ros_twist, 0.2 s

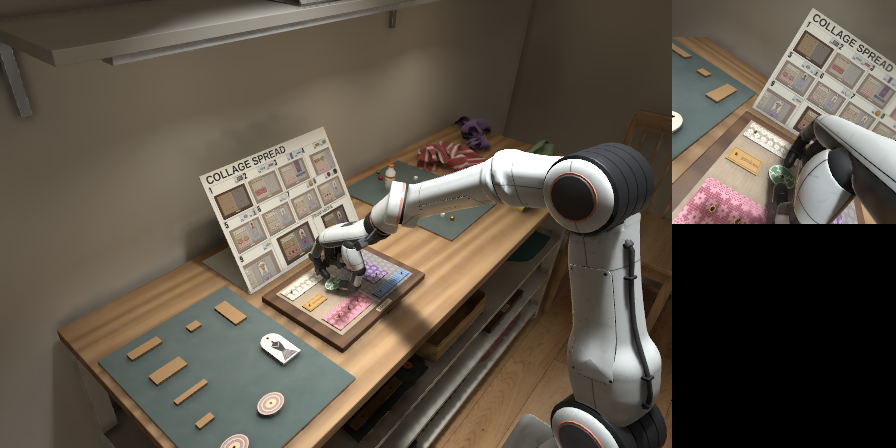R 661 -89 35, 0 9 -100, 100 2 0, 15, tips 24 41 155, 24 91 157, 9 64 89, -15 61 80, -32 60 72. Base. Camera 76 600 790, 54 -64 -54, -75 -66 3

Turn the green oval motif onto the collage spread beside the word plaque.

twist: {linear: {x: 0.001, y: 0.001, z: -0.010}, angular: {x: 0.02, y: 0.00, z: 0.00}}
gripper: {position: 0.000}
thumb: {thumb_x: 0.000, thumb_y: 0.000, thumb_z: 0.000}
index: {index_x: 0.000, index_y: 0.000, index_z: 0.000}
middle: {middle_x: 0.000, middle_y: 0.000, middle_z: 0.000}
ring: {ring_x: 0.000, ring_y: 0.000, ring_z: 0.000}
little: {little_x: 0.000, little_y: 0.000, little_z: 0.000}
cmd_vel: {linear: {x: 0.000, y: 0.000}, angular: {z: 0.00}}
